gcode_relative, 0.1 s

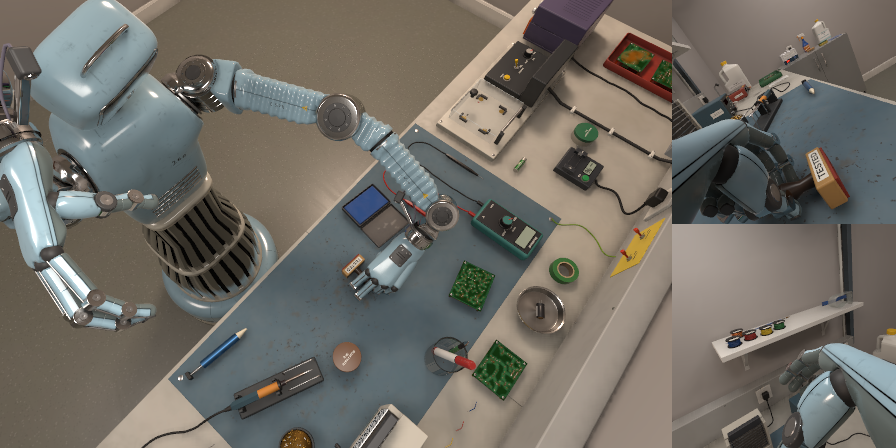R 460 -140 527, 48 57 -66, 73 -68 -5, 108, tips 16 23 126, 25 155 127, 7 155 127, -11 156 122, -28 156 103. L 603 147 19, -18 -5 -98, 1 100 -5, 17, tips 16 -71 127, 26 -103 127, 7 -107 128, -9 -62 64, -21 -61 56. Camera 732 -122 968, -27 32 -91, 76 65 0

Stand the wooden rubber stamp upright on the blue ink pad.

T2 G91 G1 X0.3 Y0.0 Z3.7 A0.0 B-0.3 C0.0 S2.5
T2 M100 (ring) 0.3 0.2 -1.1
T2 M100 (little) -0.3 -0.1 -1.0
